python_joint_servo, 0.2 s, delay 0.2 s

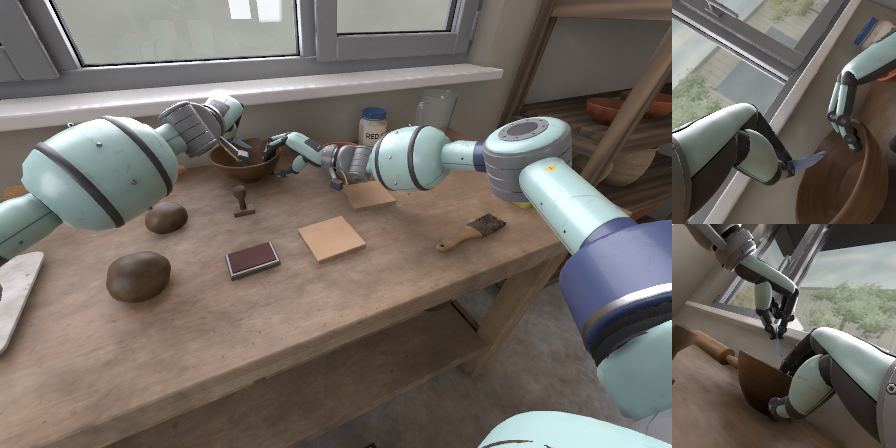R joints 94 37 -119 65 -121 -32 -134, 763 -144 55, 52 63 -58, 45 38 81, 28, tips 15 24 125, 21 67 125, 4 67 125, -13 67 122. L joints 85 7 -76 65 18 -42 38, 794 -66 132, 72 1 -70, -59 55 -59, 0, tips 15 -38 124, 17 -51 126, 6 -44 67, -10 -42 59. Torso joints 244. Camera 126 -35 363, 72 -32 -62, -40 -92 1
right.servo_j([1.645, 0.639, -2.070, 1.135, -2.107, -0.559, -2.343])
right.gripper.move(0.028)
right.move_thumb(0.015, 0.024, 0.125)
right.move_index(0.021, 0.067, 0.125)
right.move_middle(0.004, 0.067, 0.125)
right.move_ring(-0.013, 0.067, 0.122)
left.servo_j([1.486, 0.129, -1.332, 1.132, 0.316, -0.732, 0.657])
left.gripper.move(0.000)
left.move_thumb(0.015, -0.038, 0.124)
left.move_index(0.017, -0.051, 0.126)
left.move_middle(0.006, -0.044, 0.067)
left.move_ring(-0.010, -0.042, 0.059)
torso.move(0.244)

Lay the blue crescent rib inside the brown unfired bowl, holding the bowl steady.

right.servo_j([1.646, 0.639, -2.070, 1.136, -2.107, -0.558, -2.342])
right.gripper.move(0.013)
right.move_thumb(0.015, 0.032, 0.125)
right.move_index(0.021, 0.058, 0.126)
right.move_middle(0.004, 0.058, 0.125)
right.move_ring(-0.013, 0.057, 0.122)
left.servo_j([1.426, 0.098, -1.231, 1.111, 0.253, -0.808, 0.862])
left.move_thumb(0.016, -0.045, 0.123)
left.move_index(0.017, -0.045, 0.123)
left.move_ring(-0.010, -0.041, 0.059)
